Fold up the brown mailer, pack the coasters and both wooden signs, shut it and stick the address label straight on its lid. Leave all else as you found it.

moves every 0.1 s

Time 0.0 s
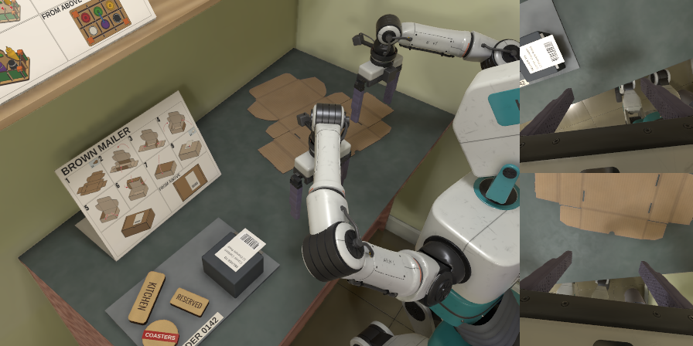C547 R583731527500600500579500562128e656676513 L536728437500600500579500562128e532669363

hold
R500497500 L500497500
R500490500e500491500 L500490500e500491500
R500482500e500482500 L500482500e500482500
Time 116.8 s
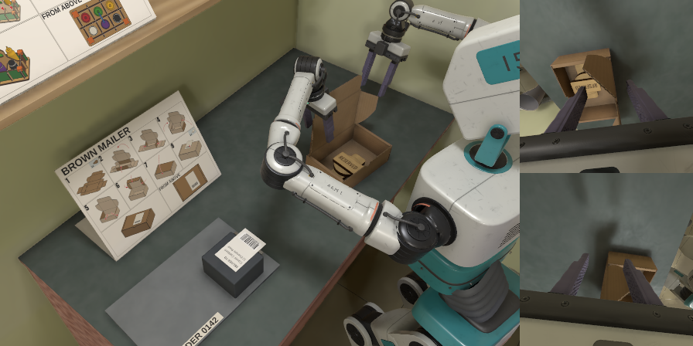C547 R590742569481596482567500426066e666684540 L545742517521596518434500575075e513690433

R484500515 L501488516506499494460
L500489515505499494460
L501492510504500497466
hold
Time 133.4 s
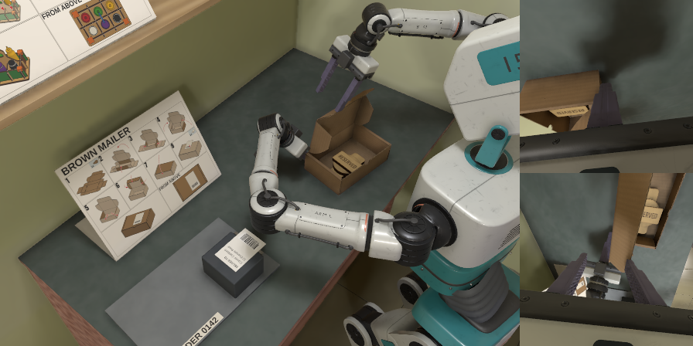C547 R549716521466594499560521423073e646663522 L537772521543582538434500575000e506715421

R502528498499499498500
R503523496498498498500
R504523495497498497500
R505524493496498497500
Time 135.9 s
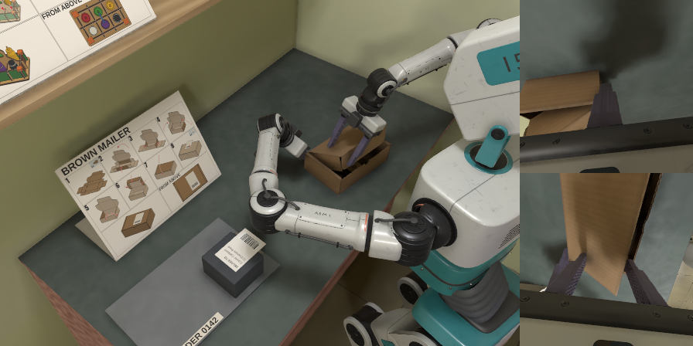C547 R561757506470595495563516424074e650671530 L537772521543582538434500575000e506715421

R502515497498500498513 L498498499
R503511496 L488483492
R504509494497499497524 L476467484500499500510e494482483
R505507493495499496500 L471464474497494502508
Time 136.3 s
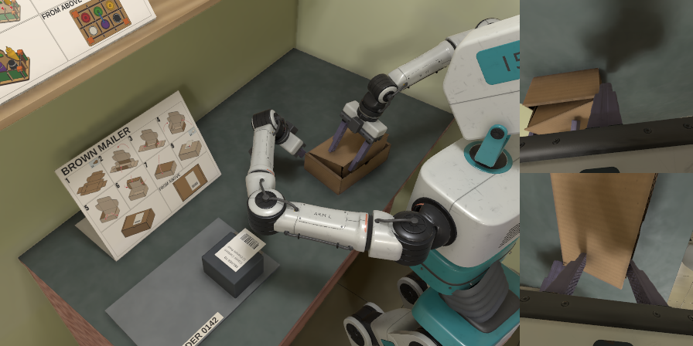C547 R562760505471596495563515424076e650671530 L532765518543582538433500575000e505711417

R506508493494499496500 L471470466494487503517
R503508497495499496500 L473481460491479505500
R503509498495498495500 L476491455489473506529
R502510498495498496500 L478495453488471507500
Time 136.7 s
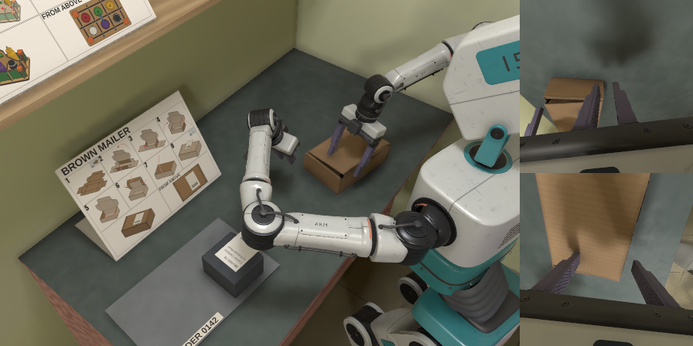C547 R564763503476596488565507424099e649675531 L521756503528588538417502556024e503703400

R501509499497499497500 L479496452488470507510
R501506499498500498500 L479495452488470506500
L478495451487470506512
L479496451487470506500
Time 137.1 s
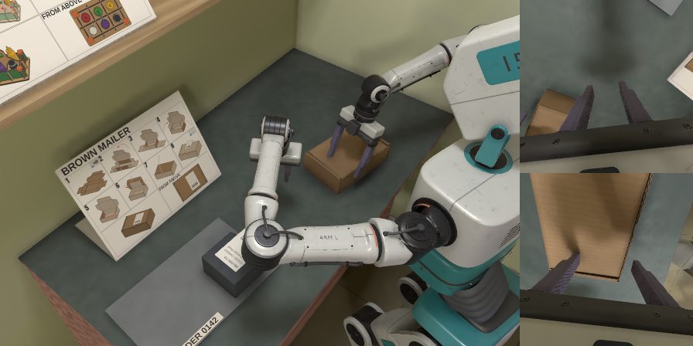C547 R564764503478596485566503425098e648677532 L511753479500596527400498508051e504699386

L479495451487470507511
L479494450487471507500
L480494449487471506511e503495489
L481494449487470506500e503495491
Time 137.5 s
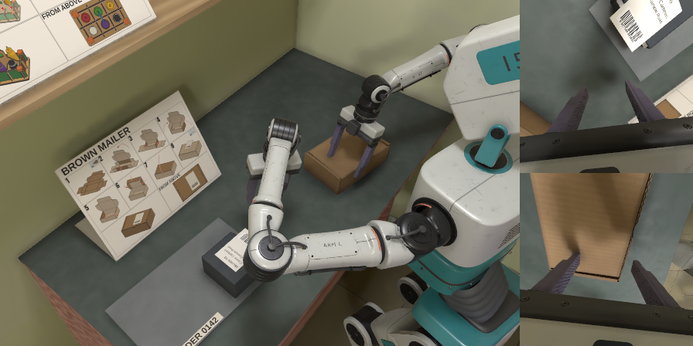C547 R564764503478596485566504425098e648677532 L502751456483598506407486465073e505698379

L482494449487470507511e502499493
L482493449487470507500e502500493
L484493452488472506500e503496493
L490496470492483503500
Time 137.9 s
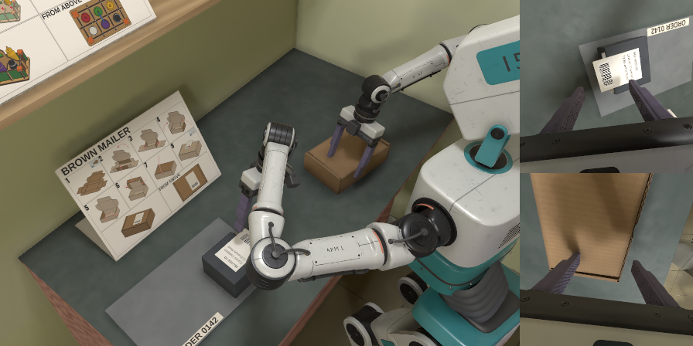C547 R564765503478596485566504425098e648677532 L495748434476595479433469433084e507698375

L496499490496494501500
hold
L500500501
hold
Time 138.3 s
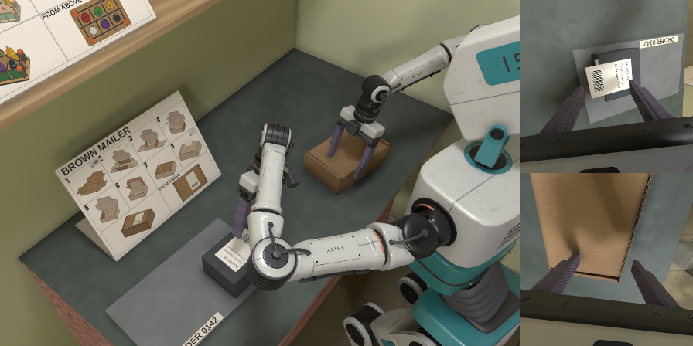C547 R564764503478596485566504425098e648677532 L494747432477594475437466430084e507697375

hold
hold
L499500501
hold
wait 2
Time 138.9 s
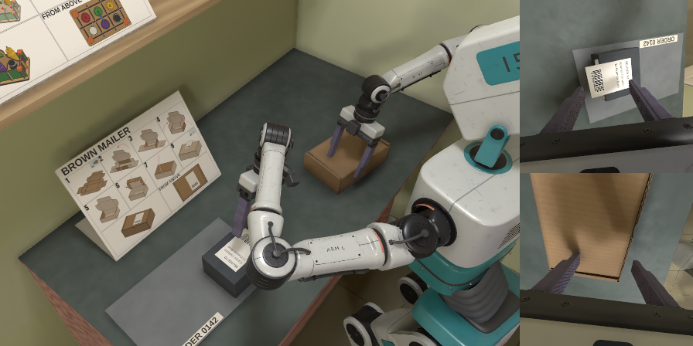C547 R564764503478596485566504425098e648677532 L494747432477594475437466430084e507697375

R505488505496500501500 L498513498
R509474511494500504500 L496524495
R512477520491500509500 L495525494
R516490525489500512500 L495521494
